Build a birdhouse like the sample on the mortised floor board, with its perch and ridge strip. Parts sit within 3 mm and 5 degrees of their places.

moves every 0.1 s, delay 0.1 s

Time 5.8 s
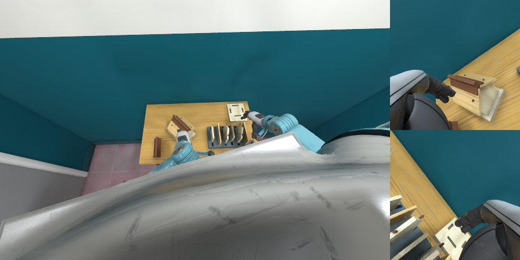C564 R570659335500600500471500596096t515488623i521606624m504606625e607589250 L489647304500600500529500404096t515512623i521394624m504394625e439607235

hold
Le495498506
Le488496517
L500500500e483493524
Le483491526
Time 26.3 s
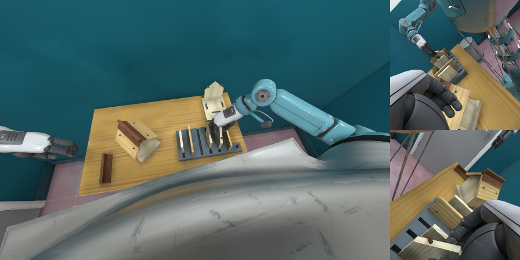C564 R526628315500600500401500484012t516533624i521560626m504560626e607584280 L398602281500600500402500480038t515480624i521427625m504427625e368544211

R500500500t499505500i500494500m500494500
R500495500t500504499i500497499m500499499
R500488500t501511496i499494497m500498498
R500477501t502517494i499491496m500496497
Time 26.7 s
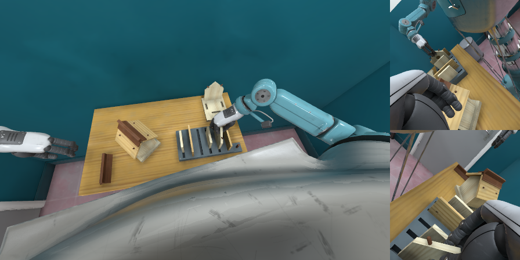C564 R526628315500600500401500484007t515534625i521555626m504556627e607584280 L398602281500600500402500480038t515480624i521427625m504427625e368544211

R500466500t502517494i499490496e502493509
R500457500i499489495m501493497e502491512
R500453502501502500500e503488514
R502460506502508502500e506488507
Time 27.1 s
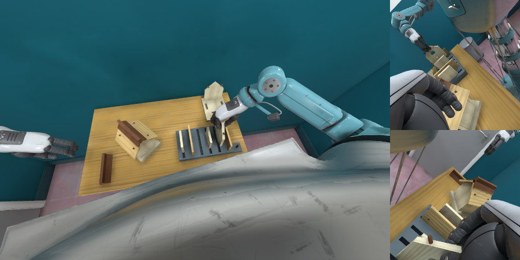C564 R526615315500600500401500484005t516536624i521556626m504556626e608581284 L398602281500600500402500480038t515480624i521427625m504427625e368544211

R503472509502514505500t501516494i499489496
R504486513503521507500
R504496516504526508500
R505500518505529509500
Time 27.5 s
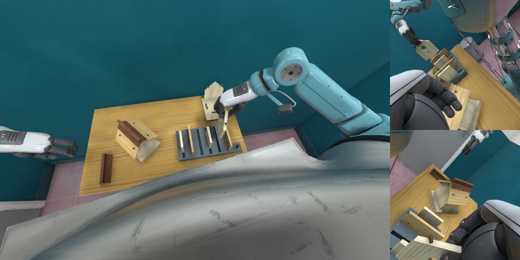C564 R527603319494600504400494503005t516536624i521556626m505556626e612577283 L398602281500600500402500480038t515480624i521427625m504427625e368544211

R505501518505529510500e501515466
R505501518505529509500e493522466
R504502518505529509500e485527466
R504503518505528509500e478529466
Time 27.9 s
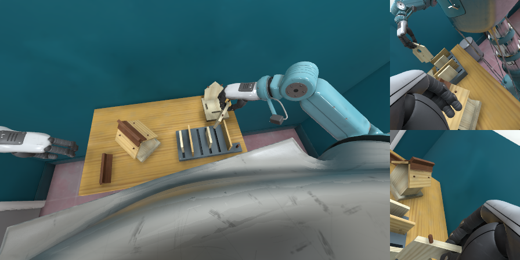C564 R529603327484597516414478547005t516536624i520556626m505556626e611585267 L398602281500600500402500480038t515480624i521427625m504427625e368544211

R504506517505528509500
R503512517505527508500
R502520516505526508500
R502528515504524507500
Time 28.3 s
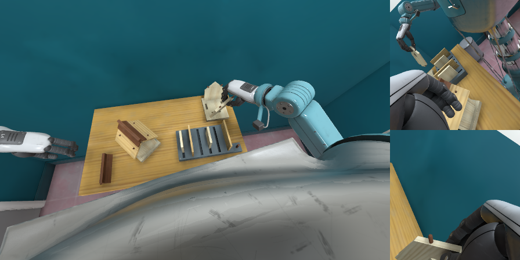C564 R531606335481594530442465574005t516536624i520556626m505556626e597597252 L398602281500600500402500480038t515480624i521427625m504427625e368544211

R502533513504523506500
R502534512504521506500
R501533511504520506500e459510474
R500526509503515504500e471506485
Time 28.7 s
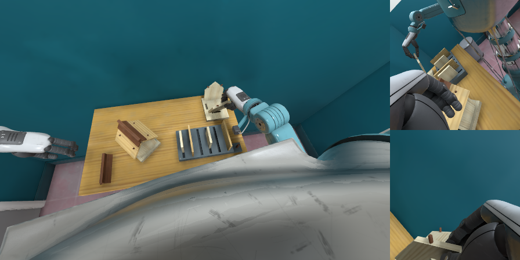C564 R532617341483590539469457585005t516536624i520556626m505556626e582603241 L398602281500600500402500480038t515480624i521427625m504427625e368544211

R499517506502510503500e479503492
R499508503
hold
hold
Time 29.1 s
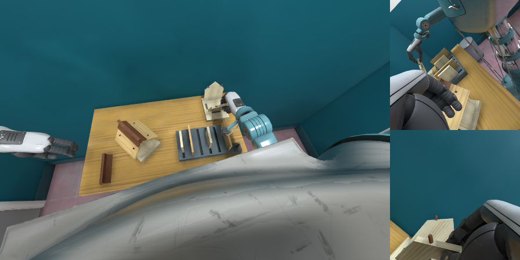C564 R532625344485588545485453587005t516536624i520556626m505556626e574604236 L398602281500600500402500480038t515480624i521427625m504427625e368544211

hold
R499504501501498499500
R499508501502496499500e515497504
R500509500e516497505
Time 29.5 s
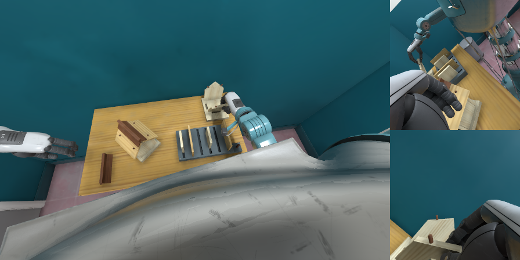C564 R532626344485588545483453586005t516536624i520556626m505556626e576604237 L398602281500600500402500480038t515480624i521427625m504427625e368544211

R501506499e511498503
R502503500500499500500e506499501
R503501500500500499500e504499501
R498502500501502496500e494501499
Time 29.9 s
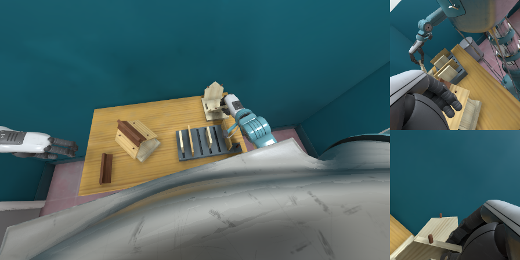C564 R533628344484588545481452586005t516536624i520556626m505556626e580603238 L398602281500600500402500480038t515480624i521427625m504427625e368544211

R493502498501503494500
R493501496501502495500
R497499497499501498500e500501501
R499497506492500499500
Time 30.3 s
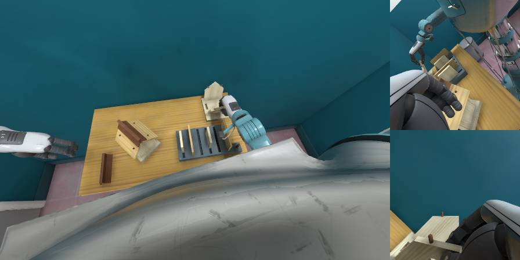C564 R531629343491588547480452586005t516536624i520556626m505556626e575604236 L398602281500600500402500480038t515480624i521427625m504427625e368544211

R498494516485500498500
R496493521481500496500
R495495522480500496500
R495496523479500496500
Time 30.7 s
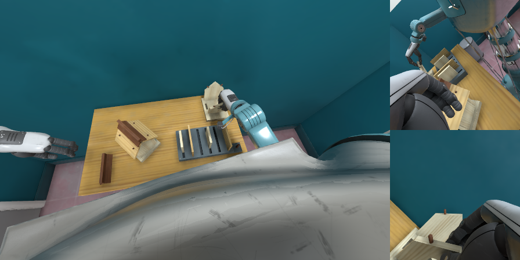C564 R530627348494595531480469593005t516536624i520556626m505556626e577606251 L398602281500600500402500480038t515480624i521427625m504427625e368544211

R496498522481500497500
R498499515488500498500
R499501506495500499500
R499503502
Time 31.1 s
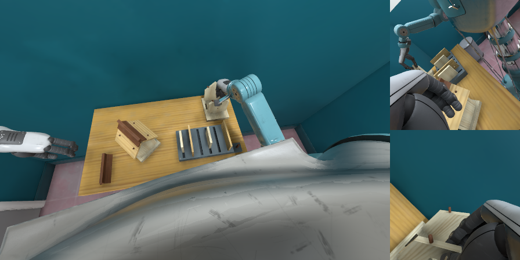C564 R529627355498600506479493597005t516536624i520556626m505556626e572606271 L398602281500600500402500480038t515480624i521427625m504427625e368544210

R499505502
R500506503
R500506503
hold
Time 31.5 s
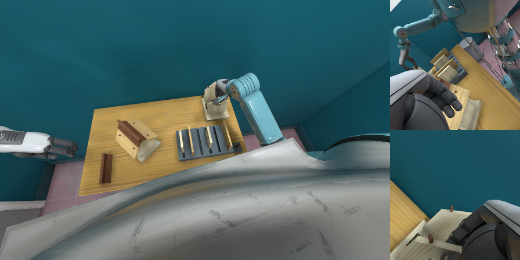C564 R528629356499600505479495598005t516536624i520556626m505556626e571606272 L398602281500600500402500480038t515480624i521427625m504427625e368544211

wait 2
Rt500512496i500491497m500496498
R500500500t500504499i500497499m500498499
Rt500499500i500501500m500501500
R500498500t500499500m500501500
R500493500t500498500i500502500m500502500
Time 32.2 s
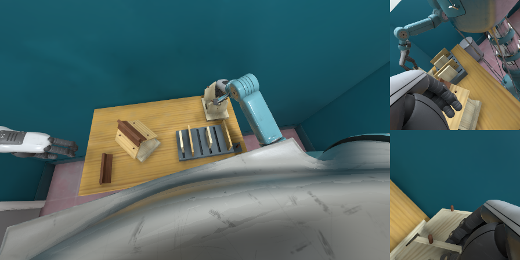C564 R528629356499600505479494598007t516534624i521557626m504557626e571606272 L398602281500600500402500480038t515480624i521427625m504427625e368544211

R500485500t500498500i500502500m500502500
R499476498500498500500t500495500i500507500m500507500
R498470495500494500500t500494500i500507500m500507500
R496475488500487500500t500497500
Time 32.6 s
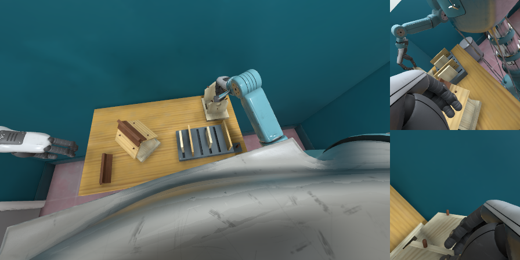C564 R528622356498600506477494597016t515531624i521562626m504562626e572605275 L398602281500600500402500480038t515480624i521427625m504427625e368544211

R495486481499481499500t500499500
R493497475499475499500
R492504472499472499500
R492507471499470499500
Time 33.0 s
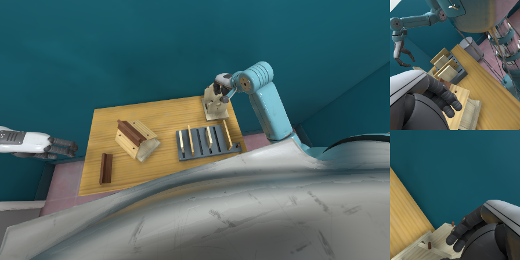C564 R526617349498600505454495589022t515529624i521565626m504565626e578603275 L398602281500600500402500480038t515480624i521427625m504427625e368544211

R492507470499470499500
R491507470499470500500
R491507471499470499500
R491507471499470499500
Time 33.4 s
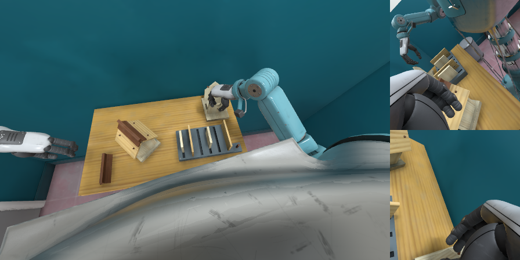C564 R523619336498600503421497561022t515528624i521565626m504565626e588600273 L398602281500600500402500480038t515480624i521427625m504427625e368544211

R491507471499470499500
R492507470498470499500
R492507471498471499500e504495507
R492509473499473499500e500498506
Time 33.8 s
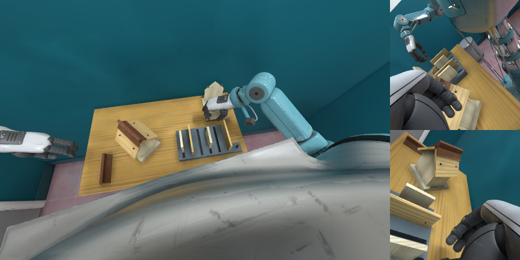C564 R519622324499600502403499522022t515529624i521565626m504565626e594596275 L398602281500600500402500480038t515480624i521427625m504427625e368544211

R493512476499476500500e499499505
R495518483499482500500e499500501
R497523490499489500500
R499527495
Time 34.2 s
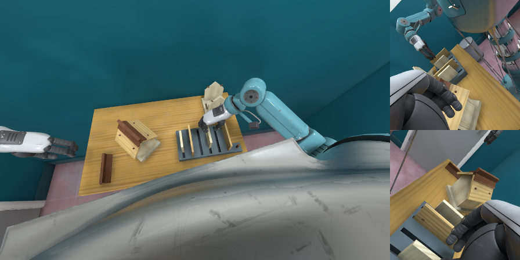C564 R516627314500600501401500488022t515529624i521565626m504565626e594596277 L398602281500600500402500480038t515480624i521427625m504427625e368544211

R500527499
R500522500
R500514500
R500507500
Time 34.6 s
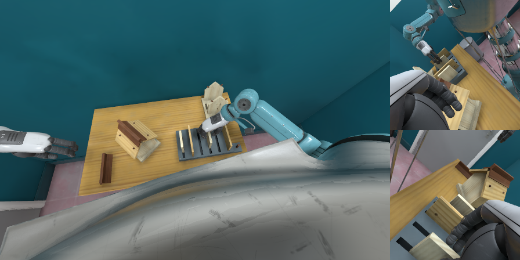C564 R516639313500600500401500484022t515529624i521565626m504565626e593597274 L398602281500600500402500480038t515480624i521427625m504427625e368544211

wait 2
R500500500
hold
Rt500506500i500493500m500494500
R500501500500499500500
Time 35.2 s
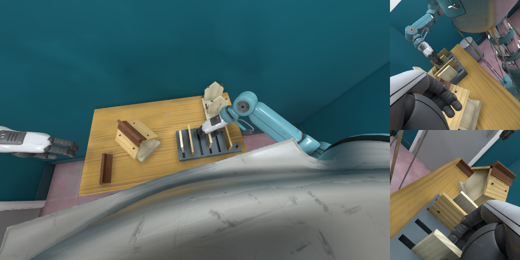C564 R516640313500600500401500485021t515529624i521565626m504565626e593597274 L398602281500600500402500480038t515480624i521427625m504427625e368544211

Ri500493499m500494499
Rt500505500i500492499m500494499
Rt500504500m500494500
Rt499500500i501500500
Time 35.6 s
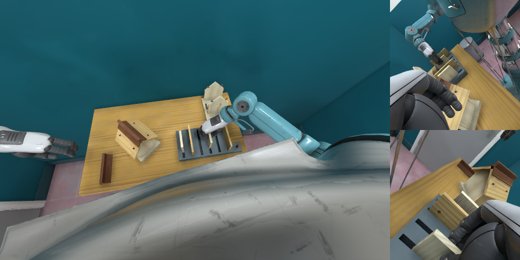C564 R516640313500600500401500484007t515534625i521557626m504557625e593597274 L398602281500600500402500480038t515480624i521427625m504427625e368544211

R500497500t500505498i500497499m500500499
R500493500t501512496i500494497m500499498
R500484500t502517494i499490496m500497497
R500472500t502517494i499490496m500495497
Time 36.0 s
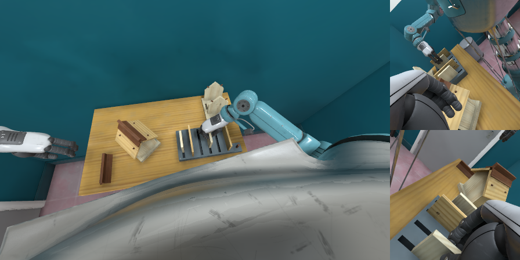C564 R516637313500600500401500484005t515536624i521556625m504557625e593597275 L398602281500600500402500480038t515480624i521427625m504427625e368544211

R500461501i499490496m500495498e500496512
R501454502500500499500t501515495e499495516
R506457506500499498500
R514466514501497497500
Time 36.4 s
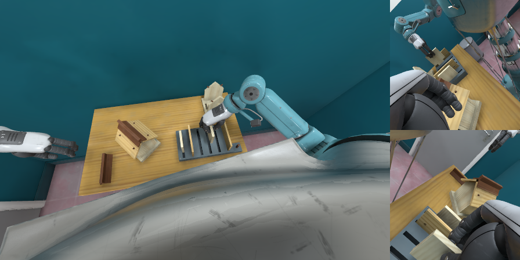C564 R516621314500600501401501484005t515536624i521556625m504556625e593595279 L398602281500600500402500480038t515480624i521427625m504427625e368544211

R524479524501496495500
R532491533501495493500
R537499537501494492500
R539501539502494492500
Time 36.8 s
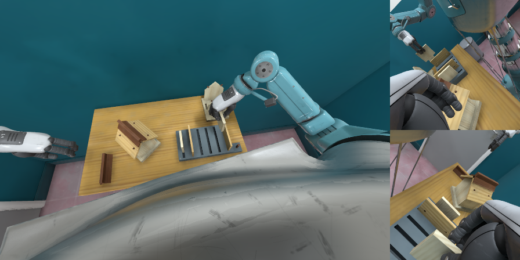C564 R530614326510600503403510476005t515536624i521555625m504556625e597587290 L398602281500600500402500480038t515480624i521427625m504427625e368544211

R539502540503494492500e505485516
R538502540503494492500
R532503541502495493500
R523505544501496494500
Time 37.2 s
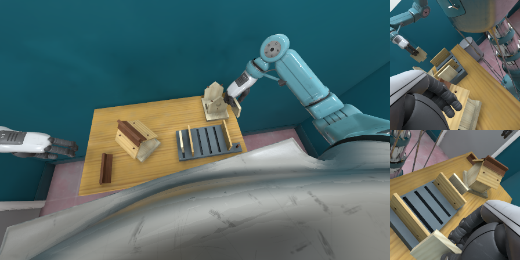C564 R544615341519598507407520470005t515536624i521555625m504556625e599582295 L398602281500600500402500480038t515480624i521427625m504427625e368544211

R512509547501497496500
R501512549
R493516545
R490521536
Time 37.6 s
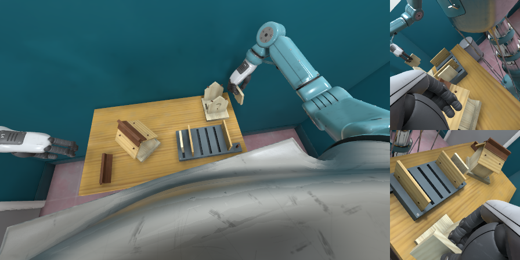C564 R548620363522597507409523466005t515536624i521555625m504556625e588577309 L398602281500600500402500480038t515480624i521427625m504427625e368544211

R491526522
R492530510
R494528502t503515495
R496521499
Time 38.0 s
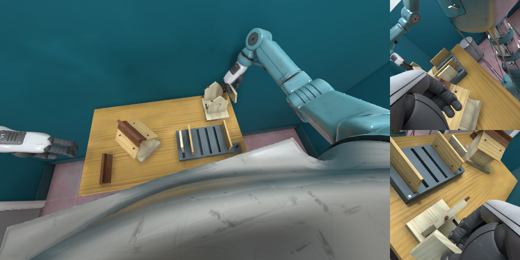C564 R545631369523597508409524466005t515536624i521555625m504556625e580578312 L398602281500600500402500480038t515480624i521427625m504427625e368544211

R497512499
hold
R499502500
hold
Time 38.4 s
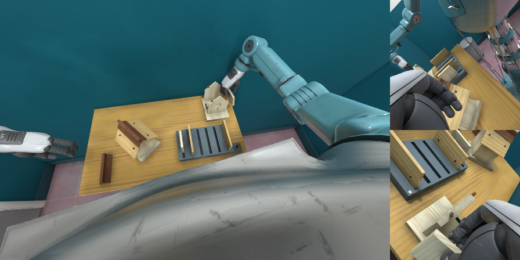C564 R544634369523597508409524467005t516536624i521556625m504556625e580579311 L398602281500600500402500480038t515480624i521427625m504427625e368544211

R500500500
hold
R498501500499500499500
R495503501498501499500
R492503502
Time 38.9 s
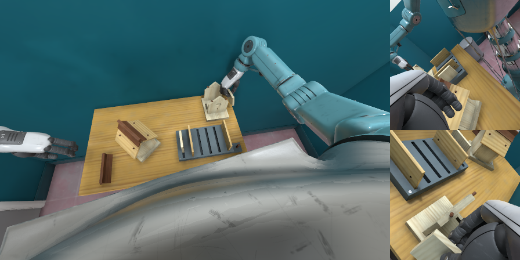C564 R544635369523597508409525467005t516536624i521556625m504556625e579579312 L398602281500600500402500480038t515480624i521427625m504427625e368544211

R491503502
R492502501500502500500
R493501501500504500500
R493501501500506500500
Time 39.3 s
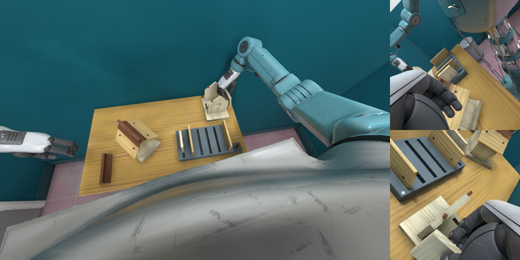C564 R540636369524597506408524469005t516536624i521556625m504556625e576579313 L398602281500600500402500480038t515480624i521427625m504427625e368544211

R493501500500509500500
R493501499500510500500
R493500499501509500500
R492501498501505500500
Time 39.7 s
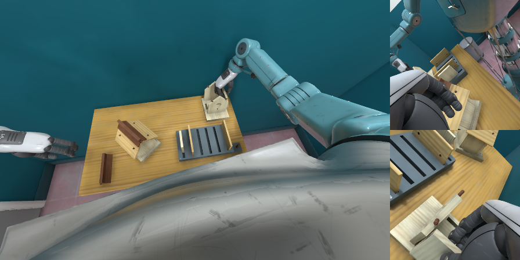C564 R537636369524597503405524480005t516536624i521556625m504556625e575580312 L398602281500600500402500480038t515480624i521427625m504427625e368544211

R492502497500502500500
R492503498
R494503499
R495503499500500501500
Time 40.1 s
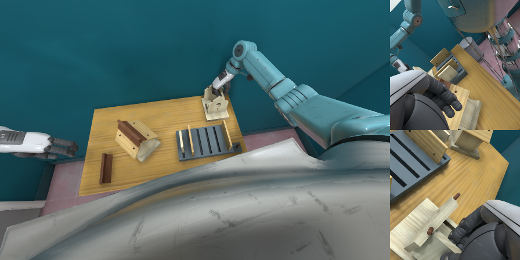C564 R534637368524597502405525483005t516536624i521556625m504556625e575581311 L398602281500600500402500480038t515480624i521427625m504427625e368544211

R497502499499500503500t502515495m500494497
R504501501498500508500
R511499502498500514500
R514500502498500516500
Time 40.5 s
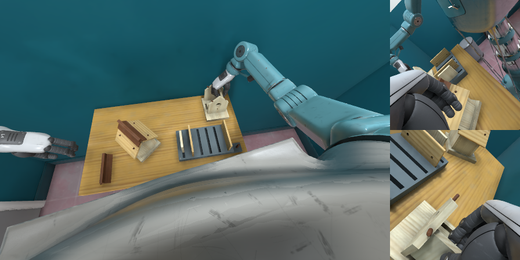C564 R535638368514599500402513483005t516536624i521555625m504556625e576582310 L398602281500600500402500480038t515480624i521427625m504427625e368544211

R513501502498500514500
R508504502499500508500
R504506501
R501507500
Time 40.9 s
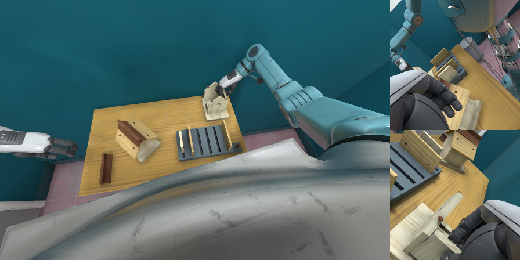C564 R538639369500600499401500483005t516536624i521555625m504556625e577581310 L398602281500600500402500480038t515480624i521427625m504427625e368544211

R501506500
hold
R500501500
hold
hold
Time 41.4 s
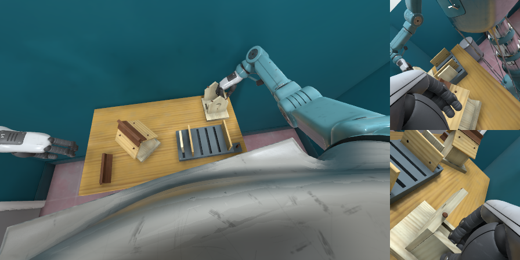C564 R538641369501600499401500483005t516536624i521555625m504556625e577582310 L398602281500600500402500480038t515480624i521427625m504427625e368544211

R500500500499500500500t501508498i499495498m501497499
R500499500t501500500i500499500m500499500
Rt500499500i500501500m500501500
R500498500t500499500i500502500m500502500
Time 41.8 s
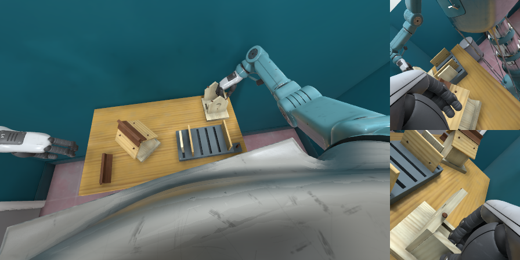C564 R538641369501600498401500483008t516534625i521556626m504556625e576581310 L398602281500600500402500480038t515480624i521427625m504427625e368544211

R500493500t500499500i500502500m500503500
R500485500t500498500i500503500m500503500
R500472500t500494500i500507500m500507500
R500461500t500496500
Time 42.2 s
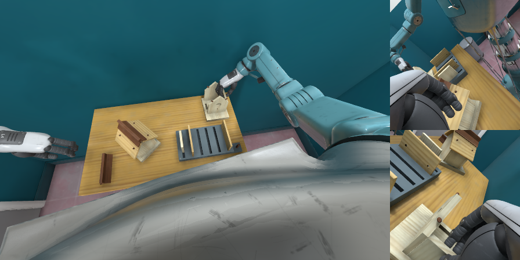C564 R538634369501600498401500483014t516531625i521560625m504561625e578581310 L398602281500600500402500480038t515480624i521427625m504427625e368544211

R497456497
R493458492500500500500i500502500
R485471482
R477485472
